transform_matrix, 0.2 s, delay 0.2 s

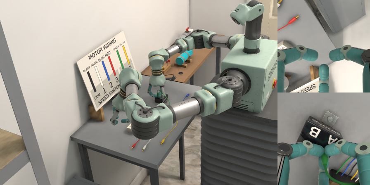R 533 -95 29, 1 0 -100, -1 100 0, 4, tips 0 -9 131, 9 5 131, -10 6 132. L 489 349 173, 33 9 -94, -1 100 10, 22, tips 0 19 133, 16 -9 132, -17 -9 132. Base. Camera -302 1339 1076, 48 -71 -52, -86 -51 -9
right matrix: -1.000 -0.006 0.007 0.533 -0.006 1.000 0.005 -0.095 -0.007 0.005 -1.000 0.029; gripper: 0.004; thumb: 0.000 -0.009 0.131; index: 0.009 0.005 0.131; middle: -0.010 0.006 0.132
left matrix: -0.945 -0.012 0.326 0.489 0.020 0.995 0.094 0.349 -0.326 0.095 -0.941 0.173; gripper: 0.022; thumb: 0.000 0.019 0.133; index: 0.016 -0.009 0.132; middle: -0.017 -0.009 0.132
base: 0.000 0.000 0.000

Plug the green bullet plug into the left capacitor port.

right matrix: -1.000 -0.006 0.002 0.533 -0.006 1.000 -0.001 -0.096 -0.002 -0.001 -1.000 0.022; gripper: 0.013; thumb: 0.000 0.009 0.117; index: -0.015 -0.008 0.108; middle: 0.015 -0.009 0.108
left matrix: -0.946 -0.012 0.324 0.490 0.020 0.995 0.094 0.350 -0.324 0.095 -0.941 0.173; index: 0.017 -0.010 0.132
